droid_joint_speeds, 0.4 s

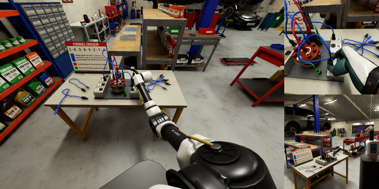R joints 41 12 72 13 -66 53, 689 -308 133, 35 50 -79, 73 -67 -10, 5, tips 18 36 123, 15 66 126, 7 45 63, -10 43 56, -22 42 51. Torso joints 365. Base. Head -30 42. Camera 78 -46 652, 62 -37 -69, -50 -87 1

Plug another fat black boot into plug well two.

[0.14, 0.10, -0.17, 0.36, -0.14, 0.00, 1.00, -0.004, -0.001, -0.002, 0.000, -0.002, -0.002, 0.000, 0.000, 0.000, 0.000, 0.000, 0.000, 0.000, 0.000, 0.000, 0.000, 0.000, 0.000, 0.000, 0.00, 0.00]
